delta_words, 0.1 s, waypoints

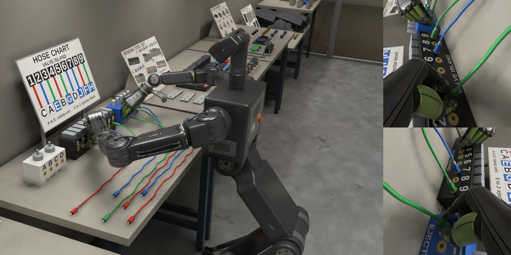R -281 902 2013, -49 85 21, -48 -5 -88, 3, tips 12 34 125, 16 60 126, 6 45 62, -10 43 56, -22 42 51. L -394 903 1723, -50 84 20, -30 5 -95, 4, tips 15 -34 124, 16 -60 126, 7 -45 62, -10 -43 56, -22 -42 51. Base. Camera 1804, 2 43 90, 100 -5 0

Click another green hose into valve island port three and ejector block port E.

R right 3 up 10 near 2 tipaway 0 open 10t502493500i499507499m500499504r500498504l500499503 L right 3 up 11 near 1 tipaway 0 open 9t500507500i499494499m500502506r500501504l500501504 B500500500
